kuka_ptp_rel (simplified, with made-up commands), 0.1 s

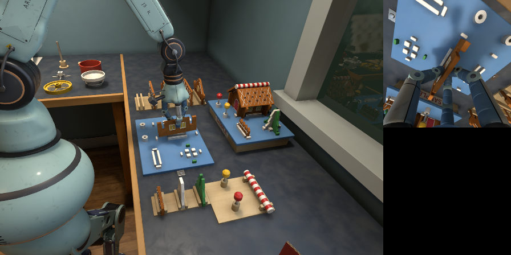R joints 61 21 123 7 28 -89, 163 -378 77, -4 -9 -99, 92 38 -7, 3, tips 0 -14 147, 7 5 145, -5 5 146. Torso joints 240. Base. Camera -493 -479 532, 81 6 -58, 11 -99 5

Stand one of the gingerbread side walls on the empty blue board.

PTP_REL {A1 0.09, A2 0.16, A3 -0.08, A4 0.04, A5 -0.08, A6 -0.13}
GRIP(0.0)
